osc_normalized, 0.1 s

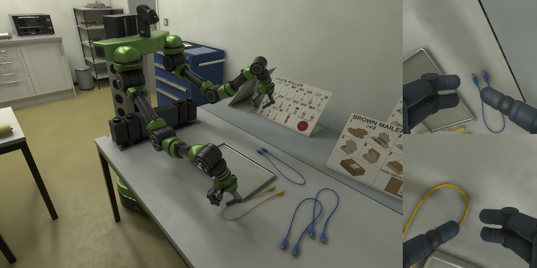R 731 -505 755, -1 0 -100, -98 -18 1, 22, tips 0 -20 130, 12 19 130, -12 19 130. L 717 70 943, -9 -13 -99, 86 50 -14, 22, tips 0 20 129, 12 -19 131, -12 -18 131. Base. Camera 918 -1148 1479, -35 78 -51, 90 43 3

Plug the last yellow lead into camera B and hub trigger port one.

[0.009, -0.024, -0.016, 0.000, -0.005, 0.095, 0.65, 0.000, 0.000, 0.000, 0.000, 0.000, 0.000, 0.000, 0.000, 0.000, 0.000, 0.000, 0.000, 0.000, 0.000, 0.000, 0.65, 0.000, 0.000, 0.000, 0.000, 0.000, 0.000, 0.000, 0.000, 0.000, 0.000, 0.000, 0.000]
